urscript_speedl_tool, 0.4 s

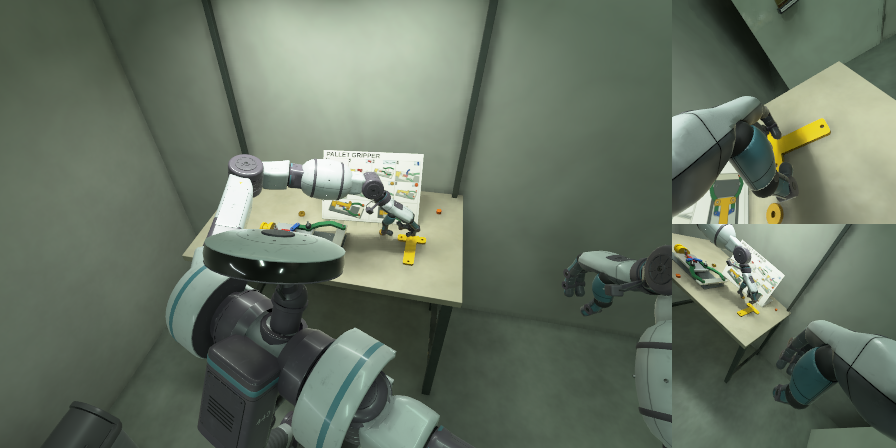R 502 690 485, 0 100 0, -1 0 100, 28, tips 22 33 153, 34 82 155, 9 82 154. L 192 1012 1040, -1 100 0, -99 -1 14, 29, tips 24 -24 133, 25 -92 135, 9 -54 93. Base. Camera 1075, -4 67 74, 100 6 0

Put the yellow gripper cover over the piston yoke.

speedl(in_tool([0.000, 0.000, 0.000, 0.00, 0.00, 0.00]), a=5) # right
rq_move(193) # right
set_thumb([0.000, 0.000, 0.000]) # right
set_index([0.000, 0.000, 0.000]) # right
set_middle([0.000, 0.000, 0.000]) # right
speedl(in_tool([0.007, -0.102, 0.048, -0.01, 0.00, 0.25]), a=5) # left
rq_move(192) # left
set_thumb([0.000, 0.000, 0.000]) # left
set_index([0.000, 0.000, 0.000]) # left
set_middle([0.000, 0.000, 0.000]) # left
set_base([0.000, 0.000, 0.000])
